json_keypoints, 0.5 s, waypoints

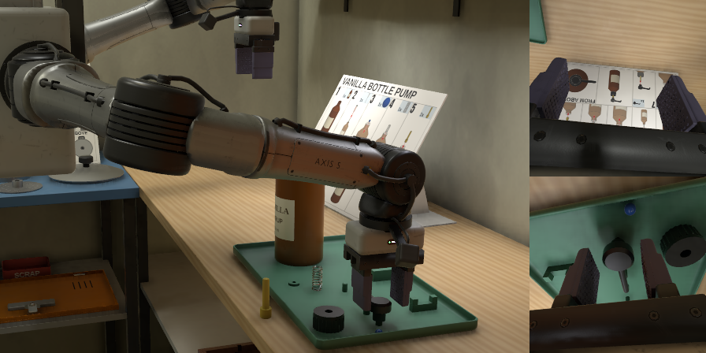R 448 -563 48, 0 2 -100, -100 2 0, 46. L 449 -1 306, 0 0 -100, 0 100 0, 94. Base. Camera -35 -1460 443, 32 92 -22, 94 -33 1
{"right": {"points": [448.1, -565.6, 167.7, 480.6, -563.4, 47.6, 414.7, -562.1, 47.8]}, "left": {"points": [448.7, -0.6, 425.8, 448.6, 56.4, 305.8, 448.7, -57.6, 305.8]}, "base": [0.0, 0.0, 0.000]}

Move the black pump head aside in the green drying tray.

{"right": {"points": [447.6, -566.3, 156.0, 480.5, -564.1, 36.0, 414.6, -562.8, 36.1]}, "left": {"points": [448.8, -0.7, 425.9, 448.8, 56.2, 305.9, 448.8, -57.8, 305.9]}, "base": [-0.1, 0.0, 0.000]}
